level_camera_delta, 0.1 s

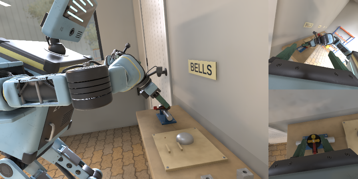R 103 240 692, 58 81 11, 18 1 -98, 49. L -30 48 951, 40 18 -90, -83 -35 -44, 110. Base. Camera 315, -3 23 97, 99 13 0

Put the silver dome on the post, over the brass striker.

R500491500 B500500500
